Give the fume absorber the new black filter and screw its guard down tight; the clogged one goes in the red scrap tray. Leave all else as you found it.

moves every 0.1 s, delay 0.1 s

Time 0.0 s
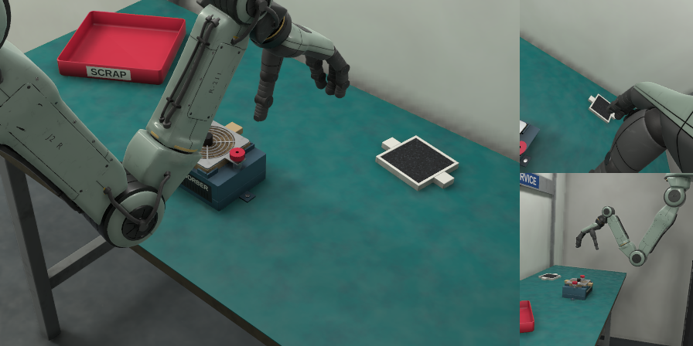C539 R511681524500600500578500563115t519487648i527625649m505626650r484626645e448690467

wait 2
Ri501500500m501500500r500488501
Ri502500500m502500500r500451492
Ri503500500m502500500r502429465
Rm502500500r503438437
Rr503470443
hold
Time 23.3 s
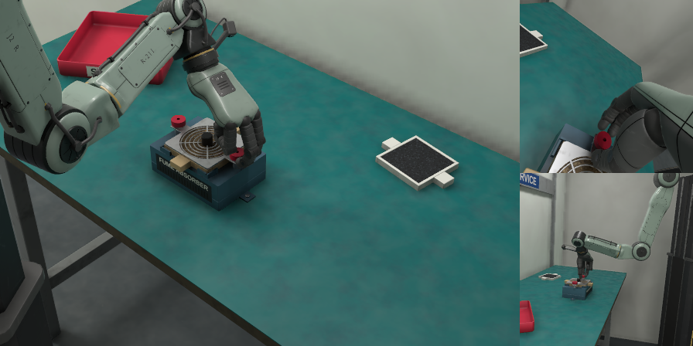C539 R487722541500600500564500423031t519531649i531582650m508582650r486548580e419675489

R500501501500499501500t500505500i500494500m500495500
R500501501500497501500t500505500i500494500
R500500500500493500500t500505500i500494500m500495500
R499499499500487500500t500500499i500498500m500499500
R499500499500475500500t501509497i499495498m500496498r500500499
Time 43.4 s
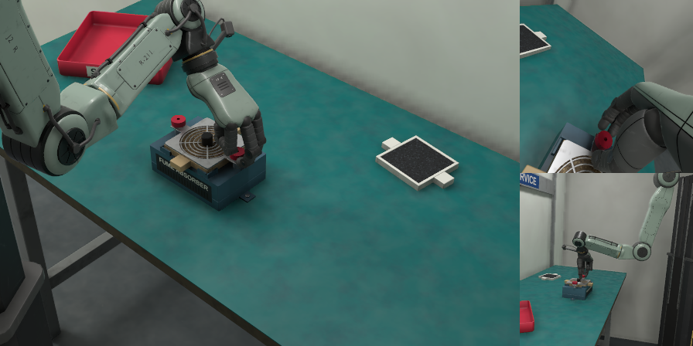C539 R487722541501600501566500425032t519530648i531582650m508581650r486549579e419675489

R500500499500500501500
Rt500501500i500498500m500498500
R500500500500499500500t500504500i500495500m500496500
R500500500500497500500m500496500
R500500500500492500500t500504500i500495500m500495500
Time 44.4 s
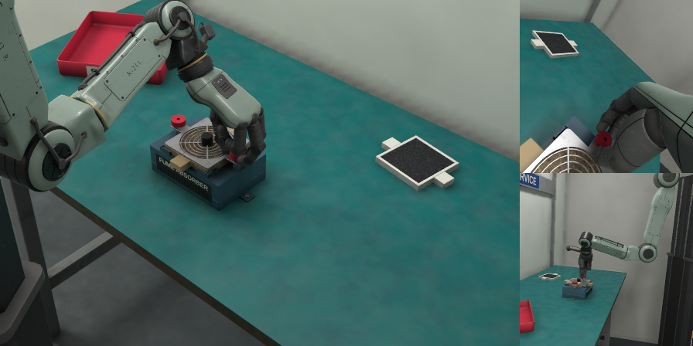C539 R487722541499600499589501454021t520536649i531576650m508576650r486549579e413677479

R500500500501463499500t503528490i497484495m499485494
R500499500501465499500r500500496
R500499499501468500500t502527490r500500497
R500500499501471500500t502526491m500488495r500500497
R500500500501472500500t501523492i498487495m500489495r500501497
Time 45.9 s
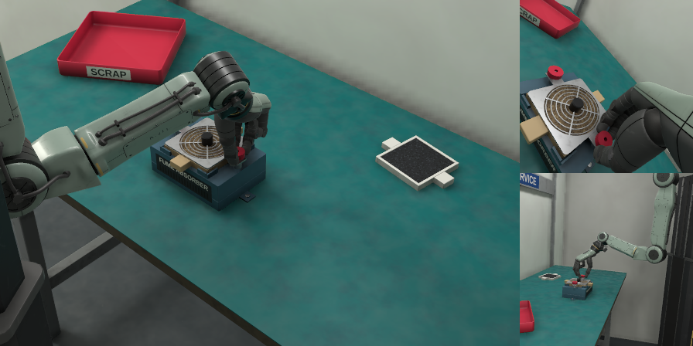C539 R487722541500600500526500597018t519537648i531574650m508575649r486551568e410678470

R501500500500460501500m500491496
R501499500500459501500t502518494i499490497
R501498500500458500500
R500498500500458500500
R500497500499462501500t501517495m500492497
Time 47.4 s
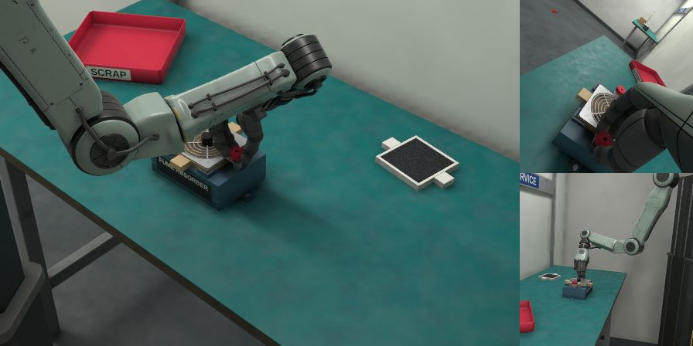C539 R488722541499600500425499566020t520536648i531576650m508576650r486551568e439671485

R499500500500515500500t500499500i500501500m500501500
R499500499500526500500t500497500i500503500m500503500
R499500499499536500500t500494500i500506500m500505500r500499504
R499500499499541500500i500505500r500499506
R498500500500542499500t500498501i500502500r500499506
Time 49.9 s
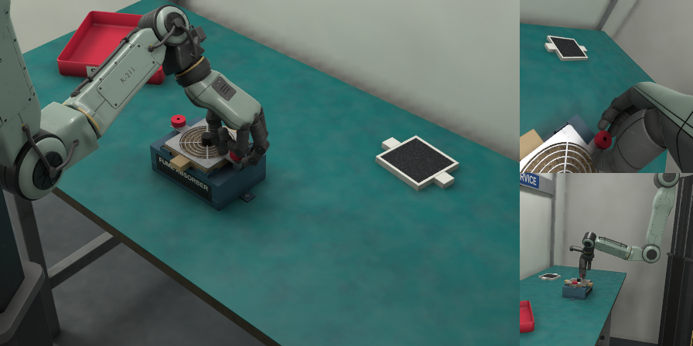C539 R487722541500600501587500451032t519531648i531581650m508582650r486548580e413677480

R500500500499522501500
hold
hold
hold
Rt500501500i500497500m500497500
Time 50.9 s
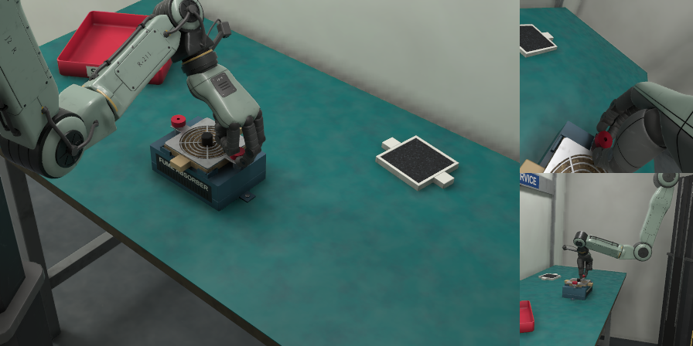C539 R487722541500600500573500432023t519534649i531576650m508576650r486548580e418676486

R499500500500460500500t500505498i499496499m500497498
R499500500500460500500t501513495i498491497m499492496r500500497
R499500500501463500500t501515495i498490497m499491496r500500496
R500499499502466499500i498490497
R499499499501468499500t501519494i498488496m500490496r500500497
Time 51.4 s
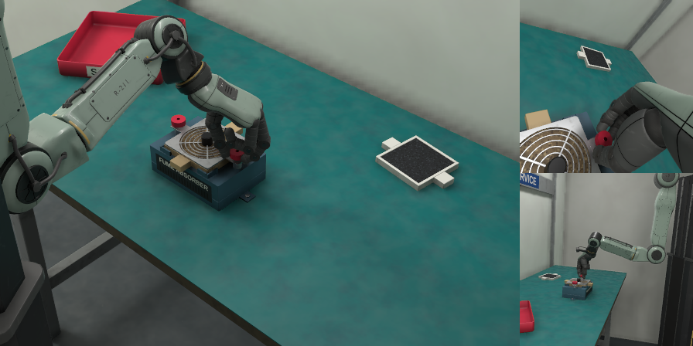C539 R487722541499600499600501495018t520537648i531575650m508574649r486548577e408678470

R499499500501470500500t501520493m500490496r500500497
R500499500501471500500t501520494r500500497
R500499499501472500500t501519494r500501497
R499499499501473500500r500501497
R499499500501473500500
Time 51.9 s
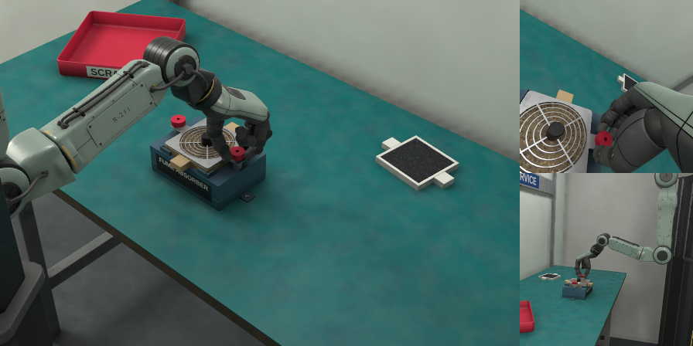C539 R487722541499600500586501550018t520537648i531574650m508574649r486549573e402678464

R500499500501473500500t501517495i499489497m500491497r500501497
R500499499500472500500i499490497r500501497
R500499499500472500500t501516495m500492497
R500499500500470501500t501515496r500502498
R500499500500468501500t500514496i498491497m500492497
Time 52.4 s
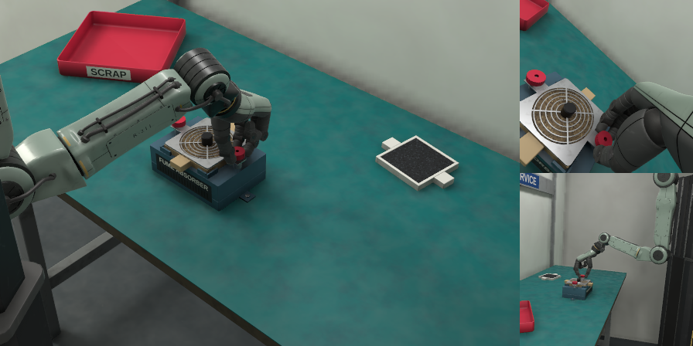C539 R487722541500600500554500584018t520537648i531574650m508574650r486550568e404678467

R500500500500466500500t501513496m500493497
R500500499500462500500i498492497
R500499499500460500500t501513497
R501499500500459501500t501513496
R501498500500458501500t501515496m500492497
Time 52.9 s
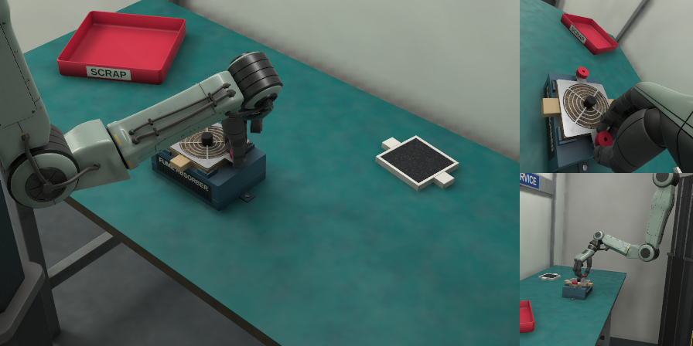C539 R487722541500600500491500600018t519537648i531574650m508574650r486552567e420677475

R501497500500458500500t501516495i499491497
R500497500499461500500t501517495
R500497500499476500500m499491496
hold
Rt501516495
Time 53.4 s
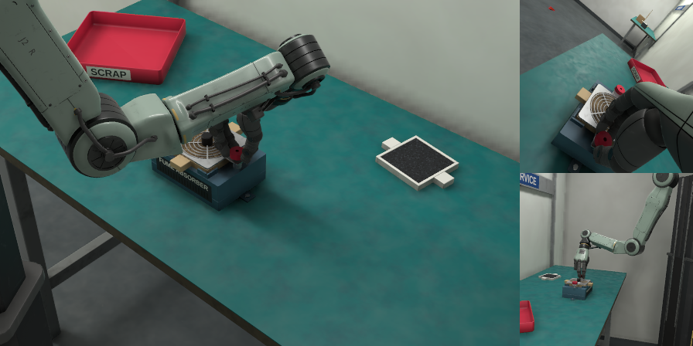C539 R488722541500600500425499566018t519537648i531574650m508574650r486552567e438672485

hold
Rt501512497i498493498m500494498
R500499500t500504499i499498499m500498499
R500500500t500499500i500501500m500501500
R500500499500501500500
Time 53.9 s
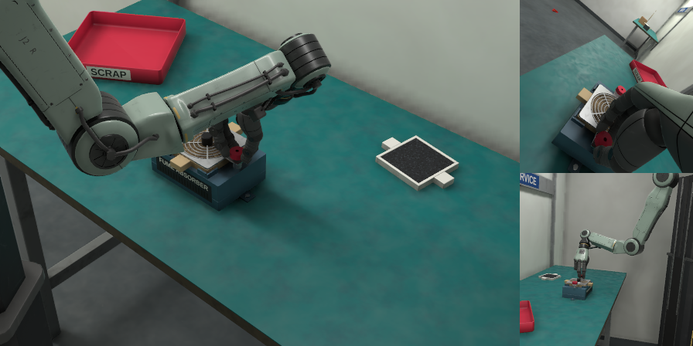C539 R488722541500600500425500566019t519536648i531574650m508574650r486552567e438671485

R500500499500503500500t500499500i500501500m500501500
R500500500500508500500m500501500
R500500500500515500500t500497500i500503500m500503500
R499500499500526500500t500495500i500506500m500506500r500498504
R499500499500536500500i500506500m500505500r500497507
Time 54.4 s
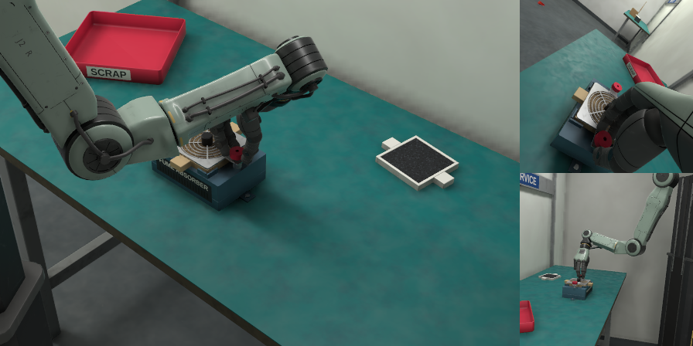C539 R488722541500600500434500575023t519535648i531577650m508577650r486552567e436673483

R498500499500541500500t501498500i500503500r500497509
R498500500500541500500r500498508
R499500500500540500500i499499500
R499500500500540499500r500500503
R499500500500537499500r500500502
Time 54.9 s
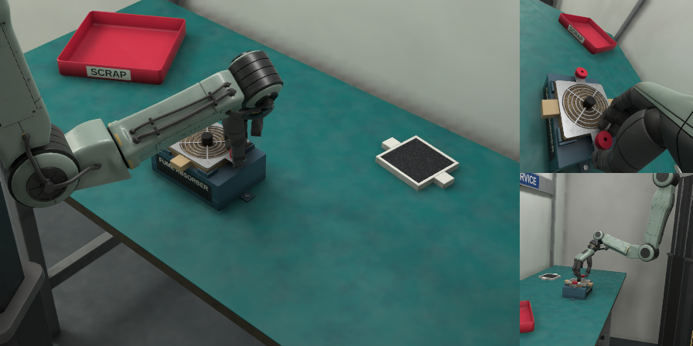C539 R487722541499600500501500600032t520531648i531582650m508582650r486548578e417677473

R499500500500534499500
R500500500500532499500
R500501500500529499500
R499501501500528499500
R499500500500527500500
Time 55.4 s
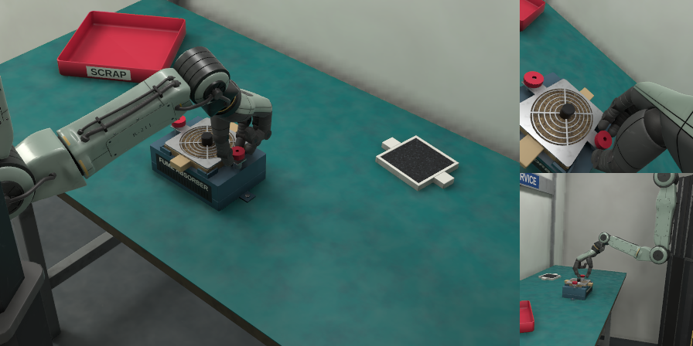C539 R487722541499600500560500580032t520531648i530581650m508582650r486548580e403678466

R500499500500527500500
R500500501500527500500
R499501501499527500500
R499501501499528500500
R500500501500529500500
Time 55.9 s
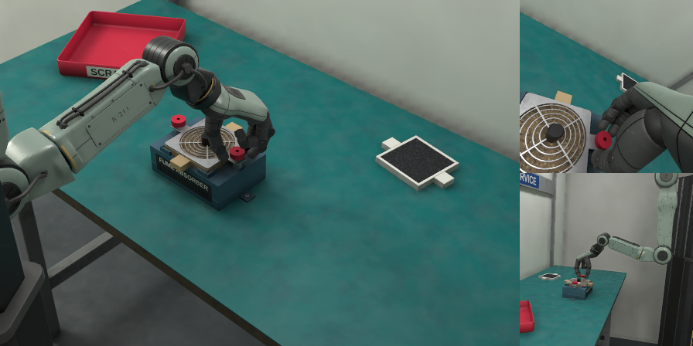C539 R487722541499600500592501539032t520531648i530581650m508582650r486548580e402678464

R500500501500530500500
R500500501499533500500
R500500501499536500500
R500500501499538501500
R500500501499540501500
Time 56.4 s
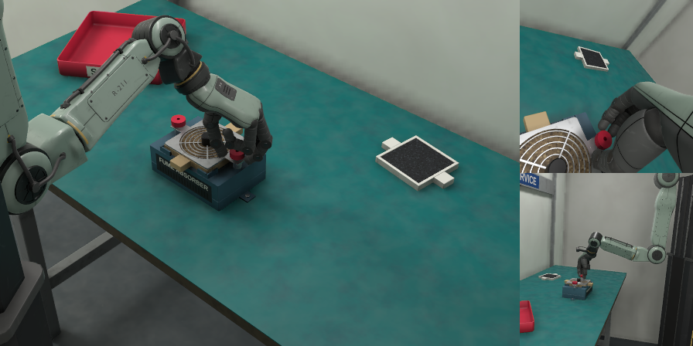C539 R487722541500600501598500479032t520531648i530581650m508582650r486548580e409678472

R501500501500541501500
R501500501500538501500
R500500500499523501500
hold
hold
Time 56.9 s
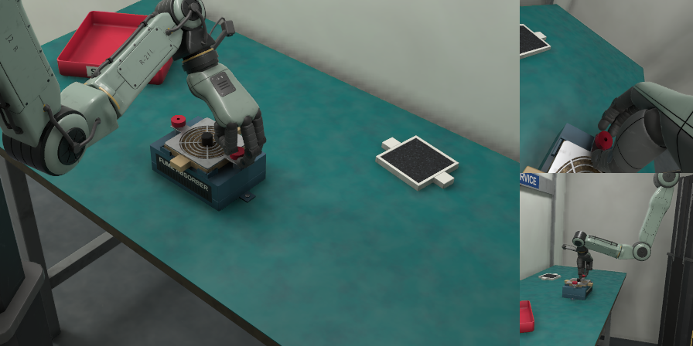C539 R487722542500600501566500425032t520531648i530581650m508582650r486548580e419675489

hold
R500500500500499501500t500501500i500498500m500497499
R500500501500497500500t500504500i500495500m500494499
R500500501500493500500m500495500
R500500499500486500500t500504500i500495500m500496500
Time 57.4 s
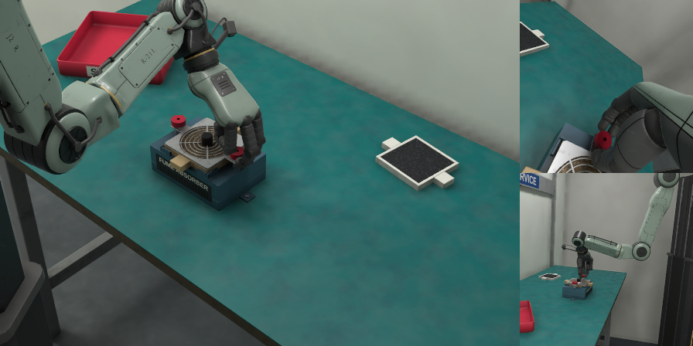C539 R487722541499600500565501424030t520531648i530580650m508581650r486548580e419675489

R500500499500475500500t500503500i500496500m500501500
R499500499500464500500t500503500
R499500499501460500500t500499500i500499500m500499500
R499500499501460500500t501512497i499492498m500492498r500500498
R499500500501462499500t502526491i498485495m500486495r500500496
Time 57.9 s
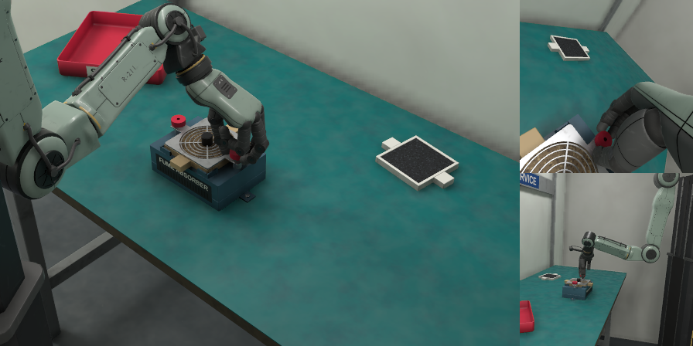C539 R487722541499600500594501467022t520535649i531576651m508578650r486548580e412678476

R499500500501465499500t503533487i497481493m499484493
R499500499501468500500t502529489i498483494m499487494r500500496
R500500499501470500500t502528490m499486494r500500497
R500500499501471500500t502526491i498484494m500487495r500500497
R500499499501472500500t502523492i497486495m500489496r500501497
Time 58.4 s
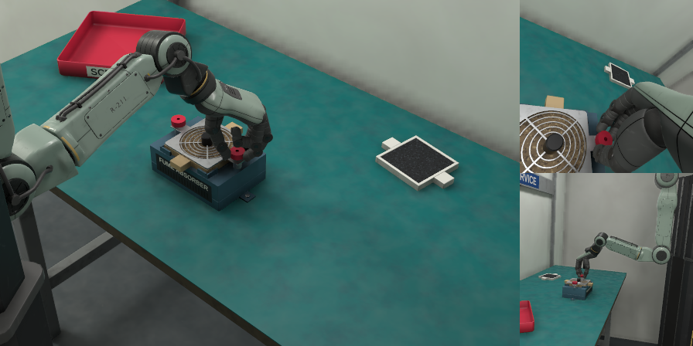C539 R487722541499600499597501525017t520538648i531575650m507574649r486548575e403678465

R500500499501473500500t501520493i497488496m500490496r500501497
R500500500501473500500t501518495i497489497m500491497r500501497
R500500500500473500500t501515495i498490497m500493497r500501497
R500500499500473500500t501515496
R500500499501472500500t501514496i498491497m501494498r500501498
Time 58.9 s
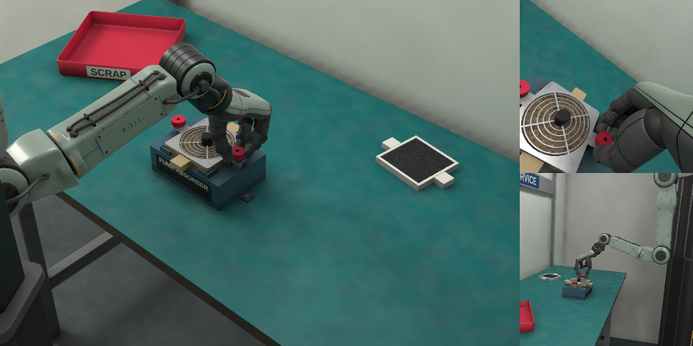C539 R487722541499600500571500571018t520537648i531575650m507574649r486549570e402678465

R500500500501470500500t500513496r500502498
R500500500500467501500
R500500500500465501500i499491497
R501500500500463500500
R501500499500460500500t502516496i499491497m499492497
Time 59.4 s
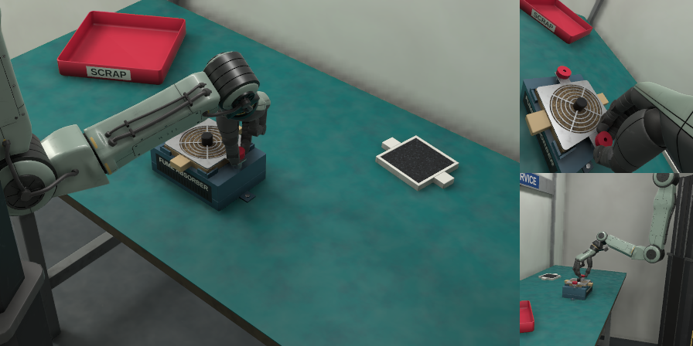C539 R487722541499600500514500599019t519537648i531574650m508575650r486552567e413678471

R501499500500458500500t503517495i498491497
R501499500499458500500i498490497
R501498500499459500500
R501497500500462501500
R500497500500476501500
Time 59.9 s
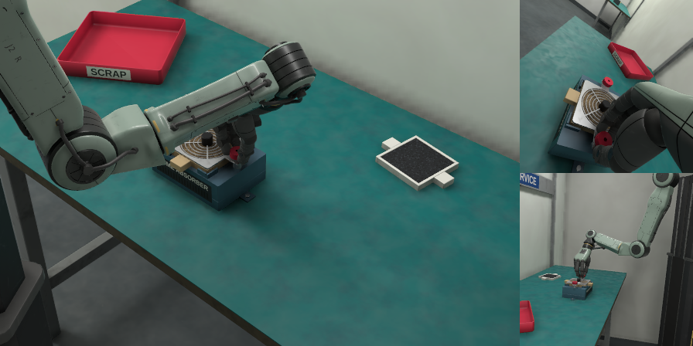C539 R488722541500600501440500580018t520537648i531574650m508574650r486552567e433674481

hold
R500498500499499500500
Rt501516496i498490497
hold
Rt500512497i499493498m500495498
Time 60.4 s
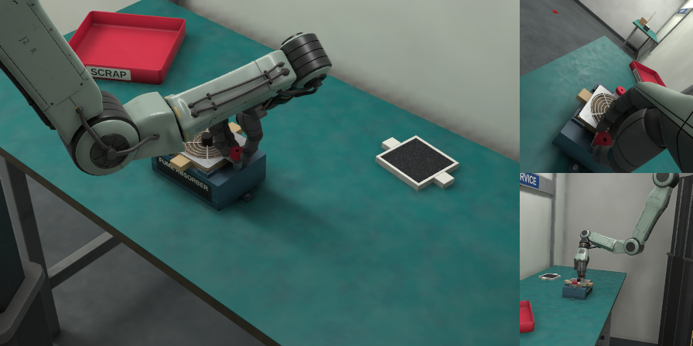C539 R488722541499600500424499565018t521537648i531574650m508574650r486552567e439671485

R500500500t500504499i500497499m500498499
R500501500500501500500t500500499i500500499m500501500
Rt500499500i500501500
R500501500500502500500m500501500
R500501500500508500500t500499500i500501500m500501500
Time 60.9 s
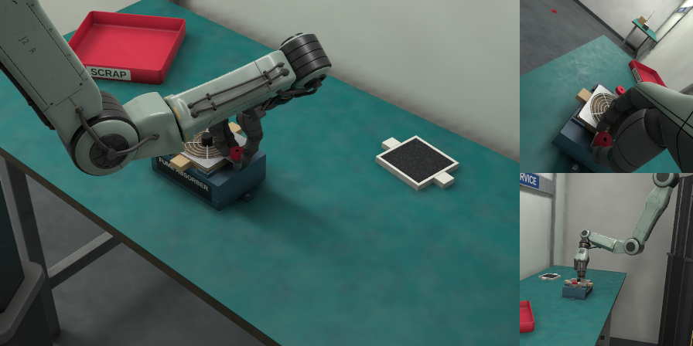C539 R488722541499600500425499566021t520535648i531576650m508576650r486552567e439671485

R499500499500515500500t500497500i500503500m500503500
R499500499500526500500t500494500i499507500m500505500r500498504
R499500499500536500500t499496500i499506500r500497507
R499500499500541499500i500503500r500497509
R498500500500542499500r500498507
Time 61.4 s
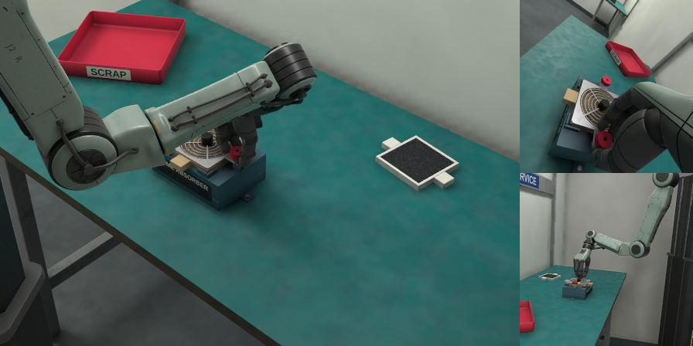C539 R488722541499600500456500590032t520530649i531582650m508580650r486550571e429675479

R498500500500541500500i500499500r500500505
R499500500500539500500m501501500r500500503
R500500500500536499500r500500502
R500500500500534499500
R499500500500532499500r500500501
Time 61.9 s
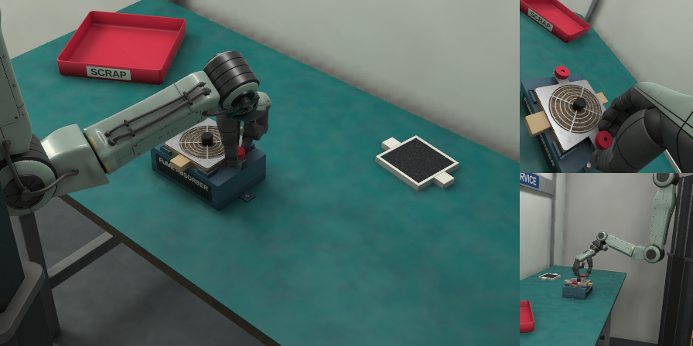C539 R487722541499600500529501596032t520530648i531582650m508582650r487548579e410678470

R499500501500529499500
R500500501500528499500
R500501500500527499500
R500500500500527500500
R499500500499527500500
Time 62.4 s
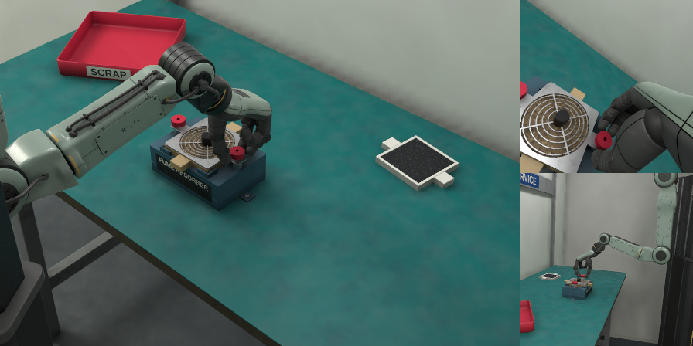C539 R487722541499600500572500569033t520530648i531582650m509582650r486548580e401678464

R499500501499527500500
R499500501500528500500
R500500501500529500500
R500500501499530500500
R500500501499533500500
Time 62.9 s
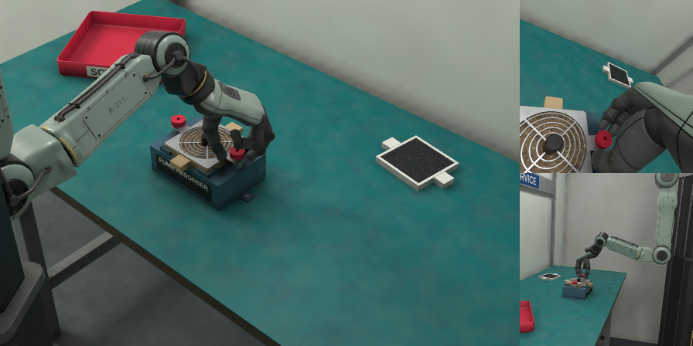C539 R487722541499600500598501518033t520530648i531582650m509582650r486548580e404678465

R500501501500536500500
R500501501500539501500
R500500501499541501500
R501500501499541501500
R501500501499537501500
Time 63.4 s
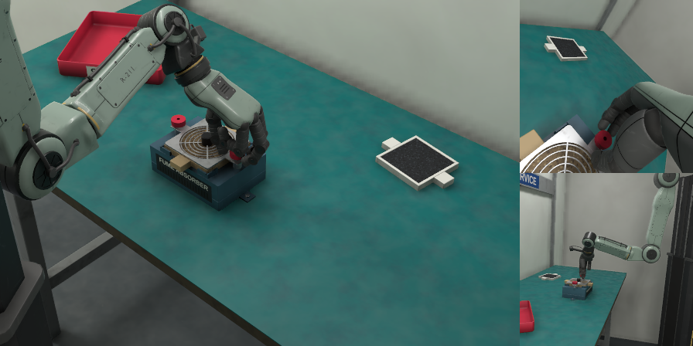C539 R487722541500600501587500450033t520530648i531582650m509582650r486548580e413677480

R500500501499522501500
R500499500
R500499499500501501500
hold
hold
